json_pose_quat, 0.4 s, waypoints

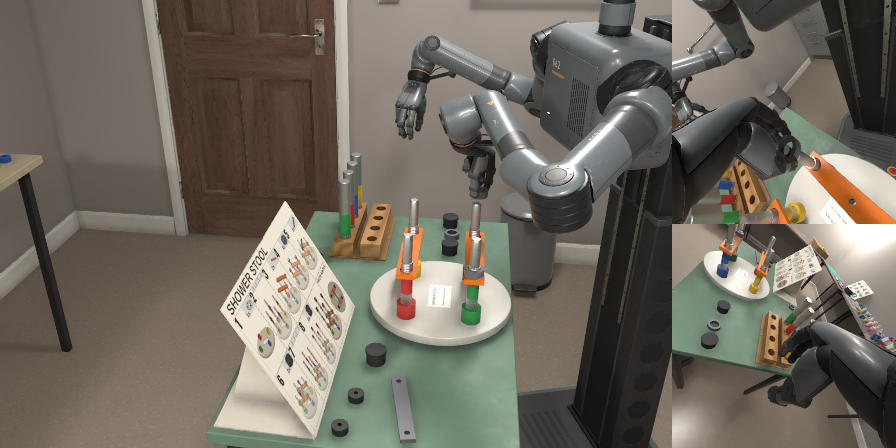R 321 -524 233, 0 0 -100, 65 76 0, 49, tips 16 14 123, 27 80 124, 6 80 125, -13 40 67. L 291 -41 264, 0 0 -100, 63 78 0, 30, tips 17 -24 123, 26 -70 125, 6 -70 124, -14 -43 56. Base. Camera 801 1314 916, -12 -88 -46, -99 15 -3
{"right": {"position": [0.321, -0.524, 0.233], "rotation": [0.001, 0.349, 0.937, -0.001], "gripper": 0.049, "thumb": [0.016, 0.014, 0.123], "index": [0.027, 0.080, 0.124], "middle": [0.006, 0.080, 0.125], "ring": [-0.013, 0.040, 0.067]}, "left": {"position": [0.291, -0.041, 0.264], "rotation": [0.002, -0.335, -0.942, -0.001], "gripper": 0.030, "thumb": [0.017, -0.024, 0.123], "index": [0.026, -0.070, 0.125], "middle": [0.006, -0.070, 0.124], "ring": [-0.014, -0.043, 0.056]}, "base": [0.000, 0.000, 0.000]}

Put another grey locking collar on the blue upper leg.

{"right": {"position": [0.321, -0.523, 0.233], "gripper": 0.050, "thumb": [0.017, 0.014, 0.123], "index": [0.027, 0.081, 0.124], "middle": [0.006, 0.080, 0.124]}, "left": {"position": [0.294, -0.044, 0.258], "rotation": [0.002, -0.335, -0.942, -0.002], "gripper": 0.015, "thumb": [0.020, -0.047, 0.116], "index": [0.025, -0.057, 0.121], "middle": [0.006, -0.059, 0.120], "ring": [-0.013, -0.042, 0.057]}}
